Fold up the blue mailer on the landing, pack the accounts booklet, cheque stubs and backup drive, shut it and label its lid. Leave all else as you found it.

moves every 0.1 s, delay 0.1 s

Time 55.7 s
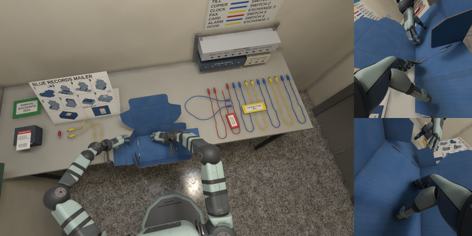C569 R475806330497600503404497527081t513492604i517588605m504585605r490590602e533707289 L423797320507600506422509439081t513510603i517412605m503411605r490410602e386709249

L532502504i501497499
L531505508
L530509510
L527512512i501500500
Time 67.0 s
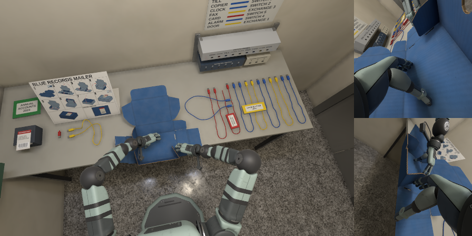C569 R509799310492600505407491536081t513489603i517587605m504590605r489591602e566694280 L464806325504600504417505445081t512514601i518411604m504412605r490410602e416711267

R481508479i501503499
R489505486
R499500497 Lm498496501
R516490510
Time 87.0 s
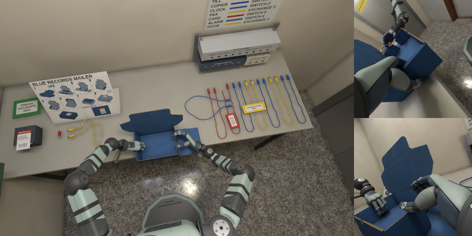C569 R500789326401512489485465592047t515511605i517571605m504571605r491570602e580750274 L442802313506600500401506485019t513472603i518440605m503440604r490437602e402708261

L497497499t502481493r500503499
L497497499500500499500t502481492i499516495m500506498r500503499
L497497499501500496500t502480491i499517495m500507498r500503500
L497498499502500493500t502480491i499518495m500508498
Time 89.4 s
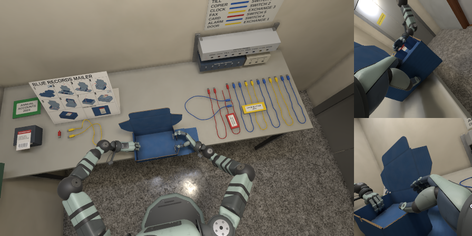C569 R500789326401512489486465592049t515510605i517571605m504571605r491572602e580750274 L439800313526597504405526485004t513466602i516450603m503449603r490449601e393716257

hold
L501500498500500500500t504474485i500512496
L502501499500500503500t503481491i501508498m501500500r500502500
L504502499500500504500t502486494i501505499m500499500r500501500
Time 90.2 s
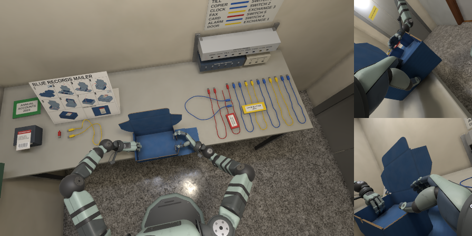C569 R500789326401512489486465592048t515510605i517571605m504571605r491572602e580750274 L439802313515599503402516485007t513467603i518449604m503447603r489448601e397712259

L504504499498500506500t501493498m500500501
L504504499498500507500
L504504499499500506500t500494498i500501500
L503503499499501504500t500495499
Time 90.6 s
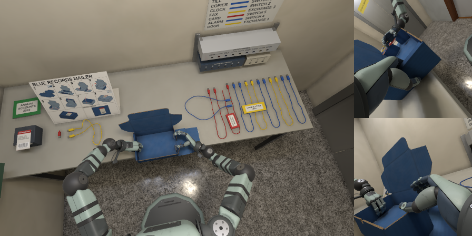C569 R500789326401512489486465592048t515510605i517571605m504571605r491572602e580750274 L440803313506600501401506485007t513467603i518449605m503446604r489448602e401709261

hold
L501502499500500500500t501494498
Lm500501500
Lt501490496i500503499m500502499
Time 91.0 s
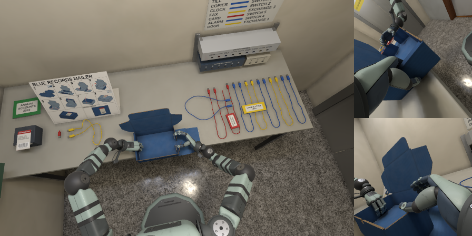C569 R500789326401512489486465592048t515510605i517571605m504571605r491572602e580750274 L440803313504600501401504485007t513467603i518448605m503446604r489448602e403709262

L500500498t502480491i499510497m500505498r501503499
L500499498t504470482i499517493m501508497r501505498
L499499498t505469482i499518493
L498498498t505470481m500508497
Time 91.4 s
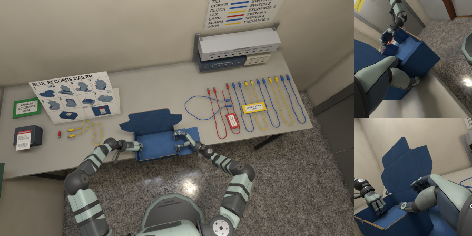C569 R500789326401512489486465592048t515510605i517571605m504571605r491572602e580750274 L440803313504600500401504485004t513465602i518449605m504448604r490449601e403708262

L498497498i498518492
L498497498500500501500t504471482i498519492
hold
Lm501509496
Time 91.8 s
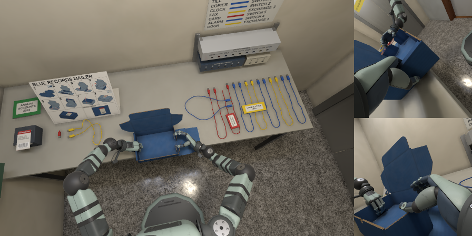C569 R500789326401512489486465592048t515510605i517571605m504571605r491572602e580750274 L440802313504600500401504486003t513464602i518448605m503448604r490448602e402707261

L498500499
hold
Lt503474485i496518493m500508497
L499501499t502479489i496514494m500506498r500504498
L499502499500499500500t501482491i497512495m500505498
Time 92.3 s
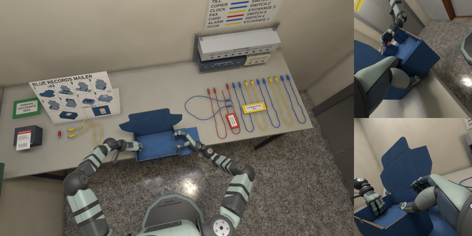C569 R500789326401512489486465592048t515510605i517571605m504571605r491572602e580750274 L440802313503600500401503485003t514464602i520449606m503448604r490448602e402707261

Lt501485493i498511496m501504498
L500501499t501487494i499509497r500503499
L500501499500499500500t501488495i499508497m500503498
L500501499t501489496i500507498m500503499r500502499
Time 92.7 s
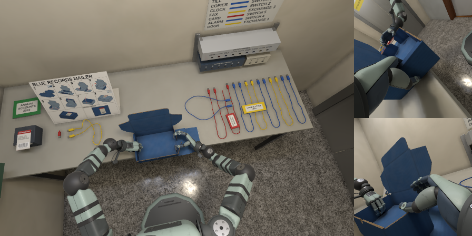C569 R500789326401512489486465592048t515510605i517571605m504571605r491572602e580750274 L440803313504600500401504485004t513465603i517448605m504448604r490448601e402708261

L500501499t501490496
L501502499500499500500i500506498m500502499
L501503499t501490496
hold
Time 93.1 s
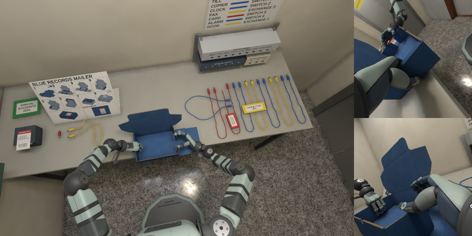C569 R500789326401512489486465592048t515510605i517571605m504571605r491572602e580750274 L440804313504600500401504483005t513466603i518449605m504448604r490448601e402708261

hold
L500502498t502487495i499507498m500503500
L499501498t503476487i499514495m500506498r501504499
L498500498t505470482i499518493m500509497r501505498
L498499498i500519492
L498498498i500520492m501510496
L497497498
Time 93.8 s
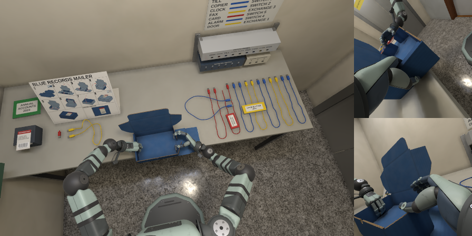C569 R500789326401512489486465592048t515510605i517571605m504571605r491572602e580750274 L440803312504600500401504484003t513464602i518448605m503448604r490448601e402708261

Li494520491
hold
hold
Li503519492
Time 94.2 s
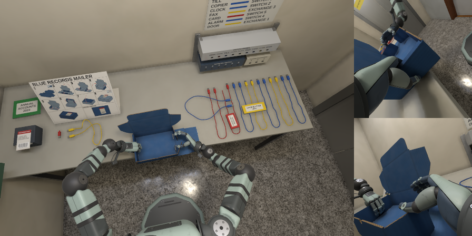C569 R500789326401512489486465592049t515510605i517571605m504571605r491572602e580750274 L439803312504600500401504483003t514464603i514449605m504448604r490448601e402707261

Lt503473484i504517493m500508496r500504499
Lt502476487i501515494m500507497r500503499
L500501499t499479489i496514494m500506497
L499502499t499481491i498513495m500505498
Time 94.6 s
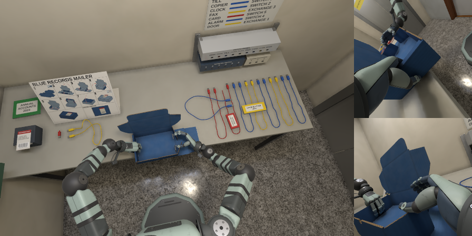C569 R500789326401512489486465592049t515510605i517571605m504571605r491572602e580750274 L439803312504600500401504483003t515465603i519449605m503449604r490448601e402707261

Lt499483492i500512496
L499501499500499500500t499484492i500511496r500502499
L499502499t499484493m501505498
L499503498t499485493i499510496
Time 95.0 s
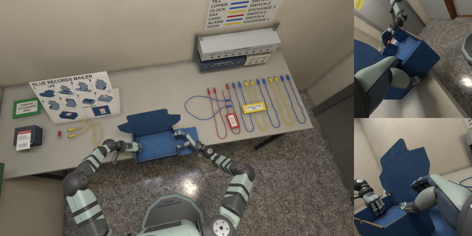C569 R500789326401512489486465592049t515510605i517571605m504571605r490572602e580750274 L439803312504600500402504483004t514465603i518449606m503448604r490448601e402708261

hold
L499504498500499500500t499485494i500510497m500504498
L499505498t499486494r500502500
Li500509497
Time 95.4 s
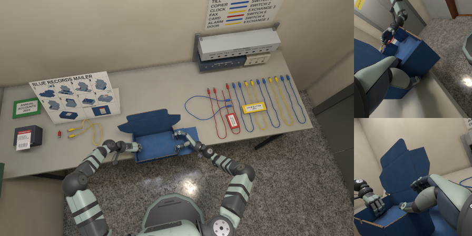C569 R500789326401512489486465592049t515510605i517571605m504571605r490572602e580750274 L439804312504600501402504482004t514465603i517448605m504448604r490448601e401708261

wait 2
L499505498t498490496i500508498m500504499
L499507498t498492497i500506498m500503499
L499508498t497494498
L499508498t498494498i500505499m500502500r500502499
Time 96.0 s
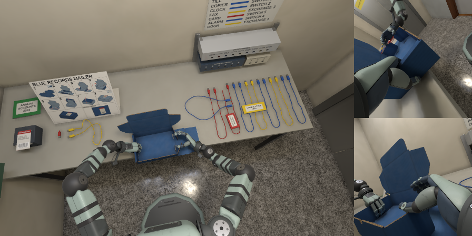C569 R500789326401512489486465592049t515510605i517571605m504571605r490572602e580750274 L439804312504600501402504482005t513465603i518448605m503448604r490448601e401708261

L498507498t499495498i500504499r500501500
L498506498
L498508498t500495498
L498509498i499503499
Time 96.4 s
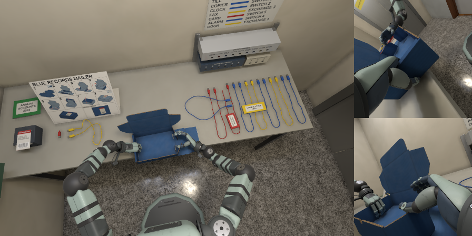C569 R500789325401512489486465592049t515510605i517571605m504571605r490572602e580750274 L439805312504600501402505482005t512466603i518449605m503448605r490448601e401709261

L498509498
Lt501494498m500501499
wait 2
L497511498500500499500t502492498
L497512498500500496500i500503500
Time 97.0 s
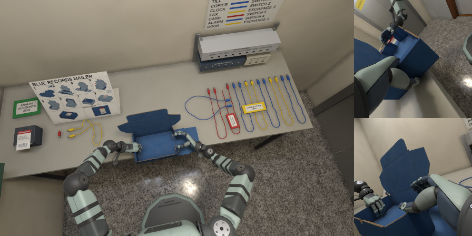C569 R500789325401512489486465592049t515510605i517571605m504571605r490572602e580750274 L439805312505600501402505482006t512467603i517449605m503448604r490448601e401710261

L496513498501500494500t502492497i500506499m500501500r500499500
L496513498501500493500
L495514497501499493500
L496514497501499492500
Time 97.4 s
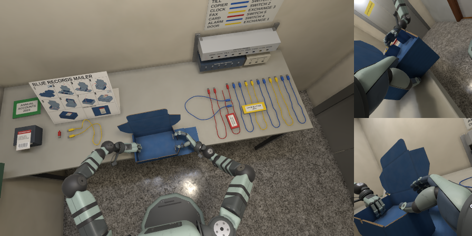C569 R500789325401512489486465592049t515510605i517571605m504571605r490572602e579750274 L439805312514599503402514483005t512468604i518450605m503449604r490448601e398714260

L497514497500500494500
L497514497
hold
L498515497
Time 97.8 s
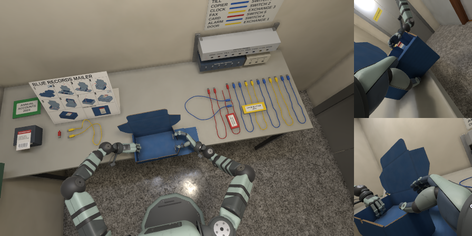C569 R500789325401512489486465592049t515510605i517571605m504571605r490572602e579750274 L439805312521598505404522483005t513467603i518450605m503448604r490447601e395717258

L498515497499500498500
hold
hold
hold
R495501500 L498511497500500499500t500496499i500503499
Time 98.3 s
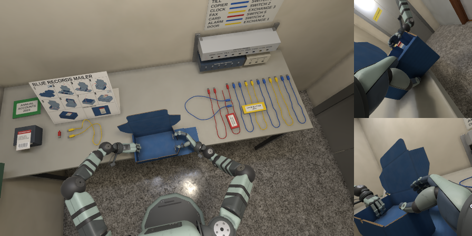C569 R500789325401512489486465592049t515510605i517571605m504571605r490572602e579750274 L439805312521598505404522483005t513467603i518450605m503448604r490447601e395718259

R492501499 L499507497500500500500t500501500i500501500
R491501497 L499505497i500499500m500499500r500499500
R491501496 L499503497t500501500
R491501496 L499497497t500501500i500499500m500498500r500498500
